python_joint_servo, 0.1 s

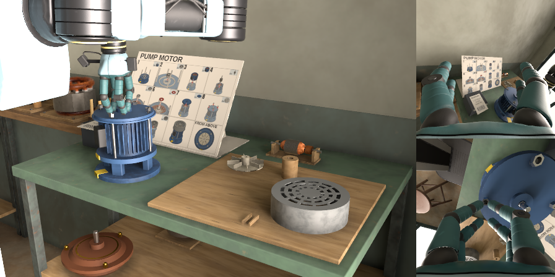R joints 85 26 -90 119 -95 90 -109, 342 -23 196, 0 0 -100, 93 37 0, 6, tips 18 -11 131, 19 12 131, -19 12 131, -19 -12 131. L joints -1 22 55 127 -81 85 -108, 412 367 404, 80 -60 -7, -55 -77 31, 112, tips 19 66 131, 19 -66 131, -19 -66 131, -19 66 131. Torso joints 773. Base. Camera -441 -784 472, 80 51 -32, 54 -84 -1
right.servo_j([1.479, 0.450, -1.567, 2.077, -1.663, 1.578, -1.894])
right.gripper.move(0.006)
right.move_thumb(0.018, -0.011, 0.131)
right.move_index(0.019, 0.012, 0.131)
right.move_middle(-0.019, 0.012, 0.131)
right.move_ring(-0.019, -0.012, 0.131)
left.servo_j([-0.020, 0.380, 0.964, 2.218, -1.420, 1.482, -1.886])
left.gripper.move(0.112)
left.move_thumb(0.019, 0.066, 0.131)
left.move_index(0.019, -0.066, 0.131)
left.move_middle(-0.019, -0.066, 0.131)
left.move_ring(-0.019, 0.066, 0.131)
torso.move(0.773)
base.move(0.000, 0.000, 0.000)

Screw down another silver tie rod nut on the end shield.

right.servo_j([1.489, 0.428, -1.581, 2.035, -1.659, 1.564, -2.445])
right.move_index(0.019, 0.011, 0.131)
right.move_middle(-0.019, 0.012, 0.132)
right.move_ring(-0.019, -0.012, 0.132)
